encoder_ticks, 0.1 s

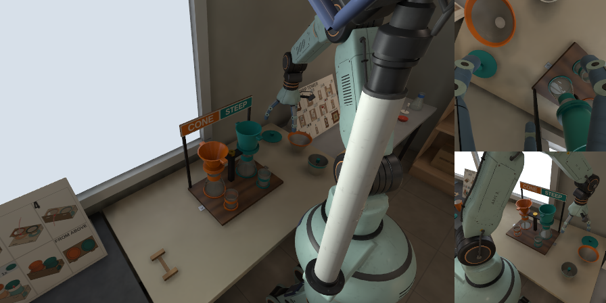R joints 29 24 104 4 48 -128, 421 -231 237, 0 1 -100, -12 99 1, 142, tips 0 -80 146, 69 40 147, -70 40 147. Torso joints 314. Base. Camera -140 573 841, 59 -50 -64, -65 -76 0
2377,2320,3237,2088,2590,587,142,0,-80,146,69,40,147,-70,40,147,314,0,0,2048

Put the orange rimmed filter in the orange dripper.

2433,2388,3209,2087,2547,519,142,0,-81,146,70,40,146,-70,40,146,314,0,0,2048
